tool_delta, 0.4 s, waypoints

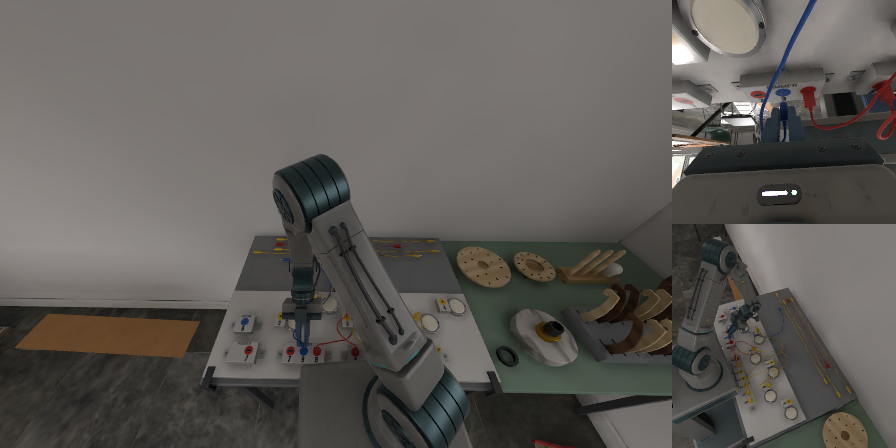R -97 700 235, -1 74 -67, 100 0 -2, 11. Base. Camera 784, 0 69 72, 100 0 0

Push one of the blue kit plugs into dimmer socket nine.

R505500512500500500489 B500500500
